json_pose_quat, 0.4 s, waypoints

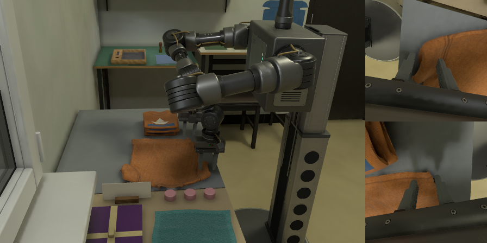R 377 -103 37, 7 1 -100, -100 -6 -7, 33. L 324 167 37, 4 1 -100, 100 6 4, 43. Base. Camera 496 1294 770, -6 -90 -43, -100 5 3
{"right": {"position": [0.377, -0.103, 0.037], "rotation": [0.027, -0.729, 0.684, -0.025], "gripper": 0.033}, "left": {"position": [0.324, 0.167, 0.037], "rotation": [0.013, 0.685, 0.728, 0.017], "gripper": 0.043}, "base": [0.000, 0.000, 0.000]}

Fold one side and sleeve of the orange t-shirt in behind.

{"right": {"position": [0.377, -0.103, 0.014], "rotation": [0.030, -0.728, 0.684, -0.027]}, "left": {"position": [0.324, 0.169, 0.016], "rotation": [0.016, 0.685, 0.728, 0.020]}, "base": [0.000, 0.000, -0.001]}
